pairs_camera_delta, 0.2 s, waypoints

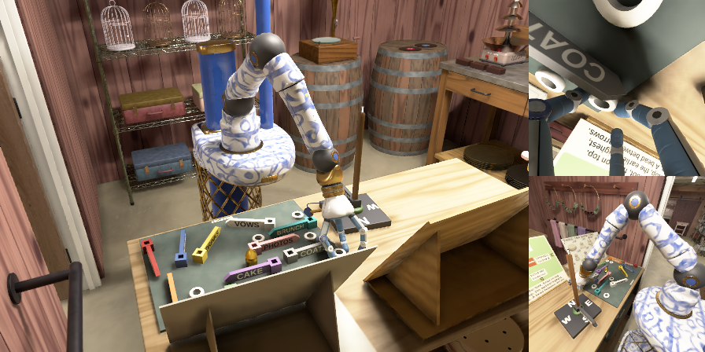R 221 199 1099, 21 98 0, 88 -19 43, 45, tips 0 -45 146, 4 2 143, -36 21 147. Base. Camera 731, -4 -88 -48

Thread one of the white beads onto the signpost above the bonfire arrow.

position x=+0 y=-8 z=-4 rotation rx=+0.0 ry=+0.1 rz=+0.0 grip=-3 thumb thumb_x=+0 thumb_y=+3 thumb_z=+0 index index_x=-1 index_y=-4 index_z=-1 middle middle_x=+0 middle_y=+0 middle_z=+0 | base forward=+0 left=+0 turn_left=+0.0
